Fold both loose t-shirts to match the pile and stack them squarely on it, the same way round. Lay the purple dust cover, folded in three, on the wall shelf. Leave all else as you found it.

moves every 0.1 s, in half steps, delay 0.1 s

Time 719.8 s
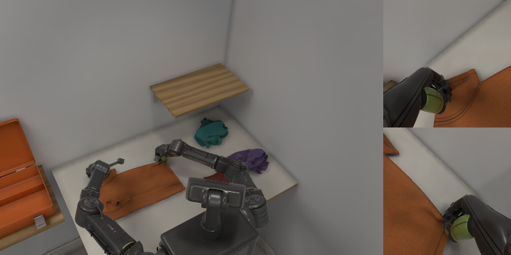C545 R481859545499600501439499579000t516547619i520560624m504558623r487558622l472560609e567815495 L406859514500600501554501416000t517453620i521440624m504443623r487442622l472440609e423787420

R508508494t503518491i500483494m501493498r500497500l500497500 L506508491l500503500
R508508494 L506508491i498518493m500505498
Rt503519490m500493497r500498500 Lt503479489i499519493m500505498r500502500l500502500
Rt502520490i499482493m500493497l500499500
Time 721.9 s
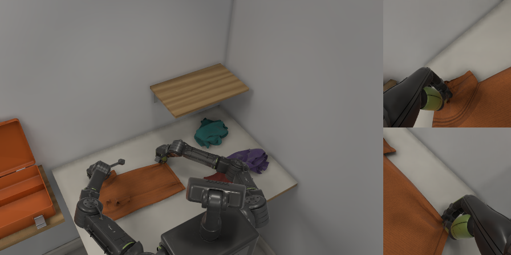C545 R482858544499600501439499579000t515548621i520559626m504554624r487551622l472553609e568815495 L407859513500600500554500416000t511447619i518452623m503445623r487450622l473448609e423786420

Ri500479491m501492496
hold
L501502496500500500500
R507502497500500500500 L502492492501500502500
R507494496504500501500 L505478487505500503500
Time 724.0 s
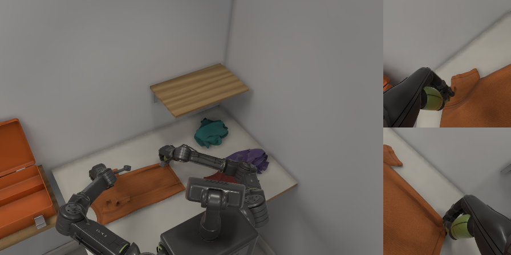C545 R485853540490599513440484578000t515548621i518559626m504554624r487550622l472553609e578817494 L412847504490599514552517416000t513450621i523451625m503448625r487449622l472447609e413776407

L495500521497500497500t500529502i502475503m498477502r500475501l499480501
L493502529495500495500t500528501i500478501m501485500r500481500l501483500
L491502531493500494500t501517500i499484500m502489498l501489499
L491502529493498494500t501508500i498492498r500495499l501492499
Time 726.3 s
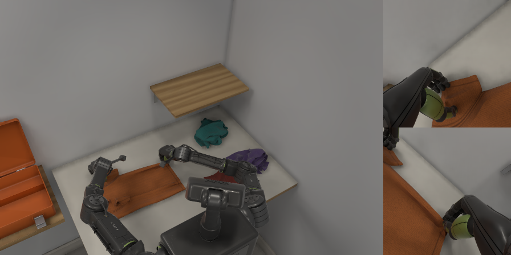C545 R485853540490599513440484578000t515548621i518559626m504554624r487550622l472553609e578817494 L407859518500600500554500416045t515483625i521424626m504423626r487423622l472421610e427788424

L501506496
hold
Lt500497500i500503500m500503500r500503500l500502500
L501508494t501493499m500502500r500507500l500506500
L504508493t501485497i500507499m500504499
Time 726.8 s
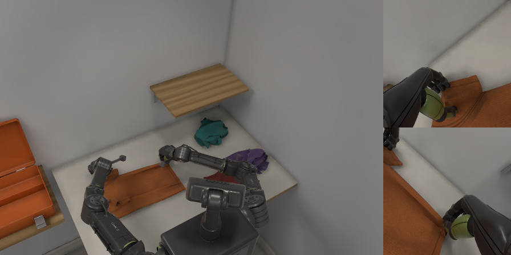C545 R485853540490599513440484578000t515548621i518559626m504554624r487550622l472553609e578817494 L407859519500600501554501416043t515483625i521425625m504425625r487424622l472422610e427788424

L504506491t502475494i500512497m500506498r500505500l501506500
L505506489t503471491i500516496m501509498r500503500
L505506489t502476491i500515496m501509498r500503500l500504500
L504504491t501487495i500510498m500507499r500505500l500505500
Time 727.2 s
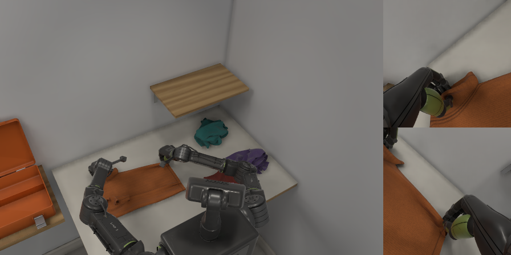C545 R485853540490599513440484578000t515548621i518559626m504554624r487550622l472553609e578817494 L408859518500600501554501416006t517456618i521438622m504433623r487431622l473429610e427788423

L504502491t500495499m500505500r500506500l500506500
L505504489t500495499m500504500
L505506489i499508499r500504500l500504500
L504506491t500494498i499509498m500504500r500504500l500504500
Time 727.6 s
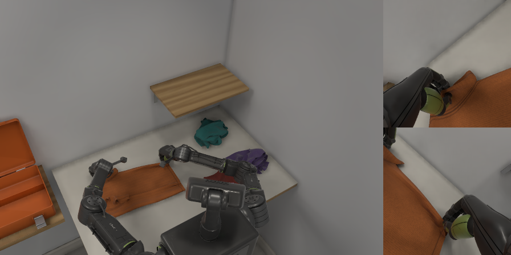C545 R485853540490599513440484578000t515548621i518559626m504554624r487550622l472553609e578817494 L409859517500600501554501416000t517454619i521439623m504439623r487437622l472436610e425787422

L504506491t501492497i499510498
L505508489t501489496i500511497m500505499r500503500l500503500
L505508489t502485493i500514495m500506498
L505508489t502483492i500515495m500506498r500502500l500502500
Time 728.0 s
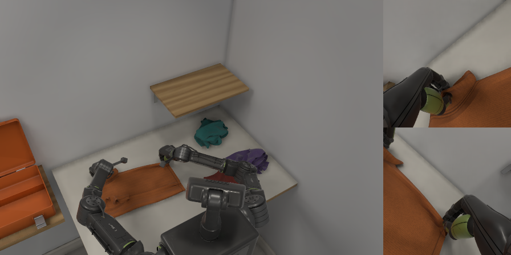C545 R485853540490599513440484578000t515548621i518559626m504554624r487550622l472553609e578817494 L409859516499600501554501416000t517455619i521440624m504441623r487441622l472439610e425786422

L505508489t502482491i499516494m500507498r500502500l500502500
L505508489t502481491i499517494r500502500
L505508489r500502500l500502500
L505508489t502480490i499519493m501507497r500502500
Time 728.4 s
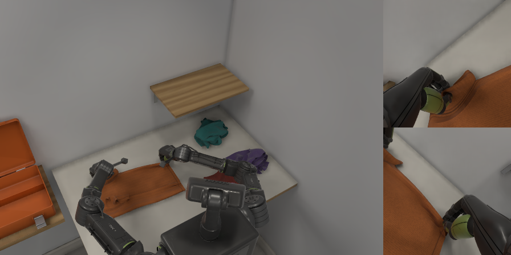C545 R485853540490599513440484578000t515548621i518559626m504554624r487550622l472553609e578817494 L410859515500600501554501416000t517454620i521439625m504442624r487443622l472441610e424786421

L505508489r500502500l500502500
hold
Lt502480489
hold
Lr500501500l500501500
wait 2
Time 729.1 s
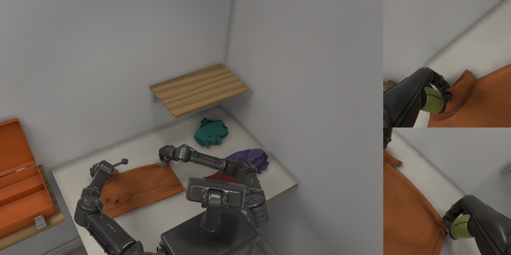C545 R485853540490599513440484578000t515548621i518559626m504554624r487550622l472553609e578817494 L410859514500600501554501416000t517453620i521439625m505443624r487446622l472444610e423785420

R500496498502500500500 L502500492i499520492m500508497
R501496496503500503500 L503490488
R501496494503500503500 L504474484500500502500
R504494491505500505500 L506460481503500503500t503479489
R505494489507500506500 L512456474505502503500
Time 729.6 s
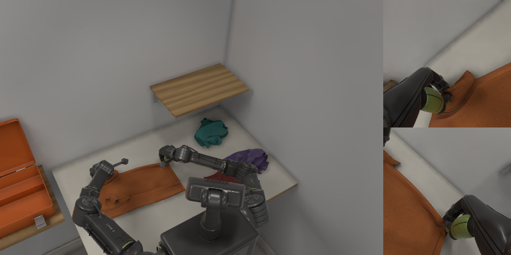C545 R485852540489598515440481578000t515548621i518559626m504554624r487550622l472553609e579818494 L411856512499600501554501416000t516454620i519439625m504443624r487446622l472444610e420781417

R506496485509500506500 L514460468505502503500i501520493
R508496485510500509500 L516466465507504504500
R510498484510500509500 L520472459507504504500i500521492r500501500l501501500
R510500484510500509500 L521484455507504504500t502478488m500508497
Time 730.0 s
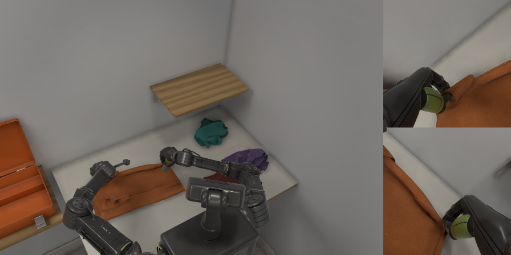C545 R486852537483596522442473576000t515548621i518559626m504554624r487550622l472553609e584820492 L414848506496600506552507415000t518454620i521440626m504444624r487446622l472444610e414775409

R508502481512500509500 L520496457507504504500
R509506479512500509500 L522508458507504504500i501521492
R511508480512500511500 L522512458507506504500r500501500l500501500
R510510482514500511500 L520520459507506504500t503477488
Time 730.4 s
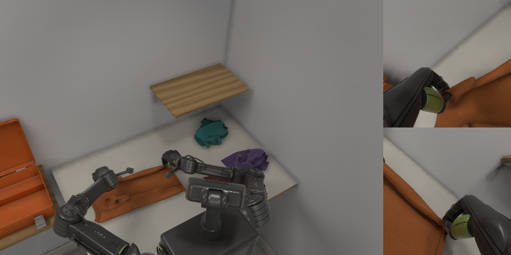C545 R488853534477593530444462573000t515548621i518559626m504554624r487550622l472553609e589824488 L419848497493599512549514414000t516454621i519440626m503445624r487447622l473445610e410775401

R510512482514500511500 L518524465507504504500i501522491m501508497
R508512483510498509500 L515524473505502503500
R505510487509500506500 L508520481504502501500i498522491r500501500l500501500
R502504492505500503500 L507512489t501477488
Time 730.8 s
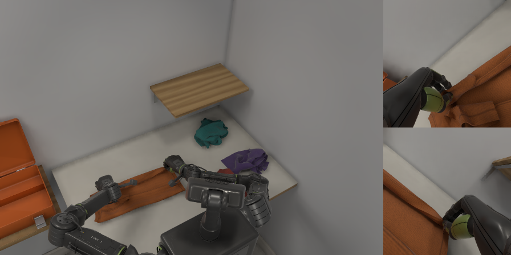C545 R489855531471588538446453570000t515548621i518559626m504554624r487550622l472553609e592828485 L422853491491598517546519413000t519453621i527442626m504446624r487448622l473446610e408778398

hold
L500498498i498523491m501508496r500501500
Ll500501500
Lt502477487i498524490
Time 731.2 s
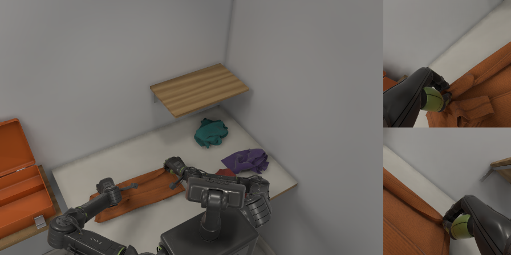C545 R489856530470587540447450569000t515548621i518559626m504554624r487550622l472553609e593829483 L422854490491598517545519413000t517452621i522439627m503446625r487449622l473447610e407780397

Lm501508496r500501500
Li490520491m501508496l500501500
Li490519492
Lt501477487i491521491
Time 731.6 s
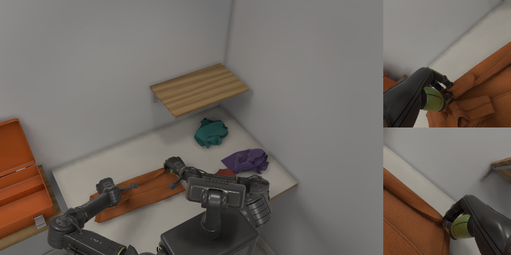C545 R489856530470587540447450569000t515548621i518559626m504554624r487550622l472553609e593829483 L422854490491598517546519413000t517451621i525441626m503446624r487450622l472448610e407780397

hold
hold
Li490520491r500501500
Li489519492
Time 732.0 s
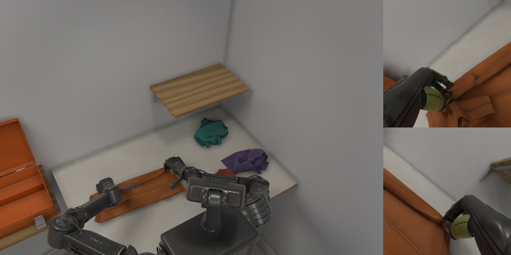C545 R489856530470587540447450569000t515548621i518559626m504554624r487550622l472553609e593829483 L422854490491598517546519413000t519451621i530444626m503446625r487450622l472449610e407780397

Ri502480492 Lt501478488
Rt503510494i502487495m501498498r500505500l500505501 Lt500490495i493513495m501502498r500494500l499495500
R502496499t500490501i502501498m500508500r500510500l499512501 L501498496500500502500t499510502i502501498m501492500r500486501l499490500
R503496497t499478504i501509500m500513501r500513500l500515500 L501496496t498524504i503491499m501488500r500482501l500482500
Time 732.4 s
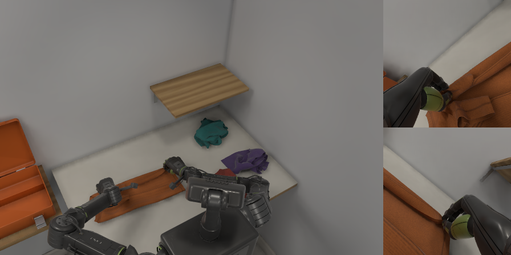C545 R489856530470587539447450569000t516547620i520559625m504555624r487555622l472557610e593829483 L422854490491598517545519413000t519452620i520438627m503445624r487446622l472444610e407780397

R503496497t499475504i501511500m500515501r500515500 Lt496527504i501492498m501485501r501488500l500487500
R501496496r500509500l501508500 L503496497t497521502r501492499
R501494496500500502500t500493501i500504500m500504500r500506500l501505500 Lt499507500i500498499r500495499l501495499
L501496496m500499500
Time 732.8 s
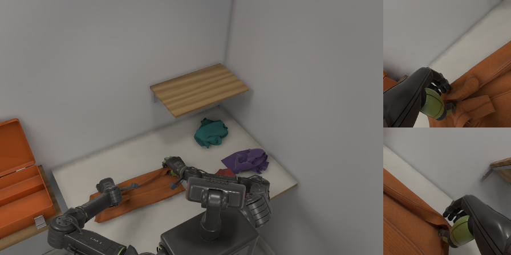C545 R490855530469587539447450569031t515524624i521570625m504570625r487568622l472570610e593829483 L423854489491598517545519413033t515478624i521430625m504430625r488432622l472431609e407779397

R505494495t500495500i500505500m500505500r500507500l500507500 L501492494t500504500i500494500m500494500r500492500l501491500
R509482486499500498500t500493500i500507500m500507500r500508500l500508500e508484508 L508482485498500500500t500506500i500493500m500493500r500492500l500491500
R516470475495496495500r500507500 L511470478495500497500
R523456464492490492500 L510454474493502496500e497460485
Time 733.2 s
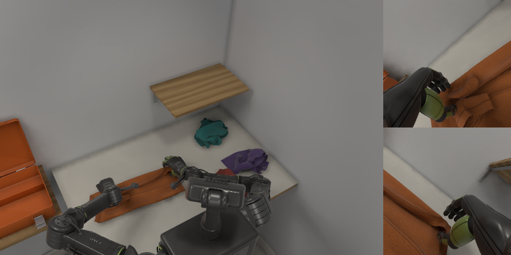C545 R491853528470587538446451569041t515519625i521575625m504575625r487575622l472577610e595828484 L423852488491598516545518413042t515481624i521425625m504425625r488424622l473422609e407778396

R529452453490486489500 L509446471491502496500e498452481
R531450448489480487500 L503444476493502496500
R527454445489476485500 L498446481493502496500
R525456446489474485500 L491448486493502496500
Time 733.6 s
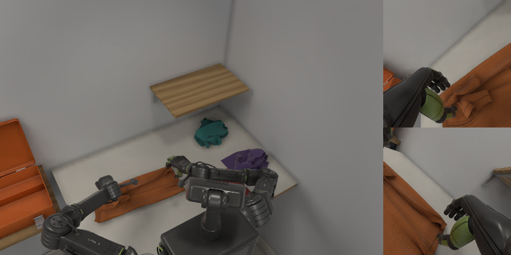C545 R497842516474593527433463564045t515517625i521577625m504577625r487577622l472579609e603817488 L425839482495599510545511411045t515483624i521423625m504423625r487422622l472420609e406768390

R523458446489474485500 L489450485492504498500
R521460445489474485500 L485452484492504498500
R519464443491474488500 L483452484493502496500
R516466442491472488500 L481454483493502496500
